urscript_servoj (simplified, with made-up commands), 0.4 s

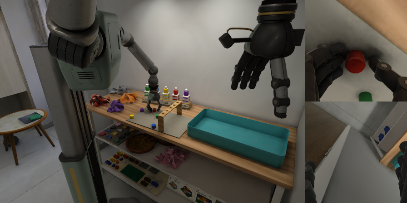R joints -26 141 25 98 -69 42 40, 516 -383 511, 0 0 -100, 0 100 0, 126, tips 0 -75 145, 23 74 147, 0 74 147, -23 74 147. L joints 15 83 -66 97 -39 -12 -87, 274 526 28, 0 0 -100, 100 -7 0, 40, tips 0 29 145, 23 -28 147, 0 -28 147, -23 -28 147. Torso joints 926. Base. Camera 289 -753 670, -2 91 -41, 100 0 -5
right: servoj([-0.4621, 2.4659, 0.4335, 1.7160, -1.2007, 0.7298, 0.6985])
right: rq_move(0)
right: set_thumb([0.000, -0.075, 0.145])
right: set_index([0.023, 0.074, 0.147])
right: set_middle([0.000, 0.074, 0.147])
right: set_ring([-0.023, 0.074, 0.147])
left: servoj([0.2588, 1.4542, -1.1603, 1.6978, -0.6840, -0.2082, -1.5256])
left: rq_move(175)
left: set_thumb([0.000, 0.029, 0.145])
left: set_index([0.023, -0.028, 0.147])
left: set_middle([0.000, -0.028, 0.147])
left: set_ring([-0.023, -0.028, 0.147])
set_torso([0.926])
set_base([0.000, 0.000, 0.0000])

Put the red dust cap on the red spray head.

left: servoj([0.2582, 1.4547, -1.1605, 1.6985, -0.6826, -0.2097, -1.5258])
left: rq_move(194)
left: set_thumb([0.000, 0.024, 0.145])
left: set_index([0.023, -0.024, 0.147])
left: set_middle([0.000, -0.024, 0.147])
left: set_ring([-0.023, -0.023, 0.147])
set_base([0.000, 0.000, -0.0003])
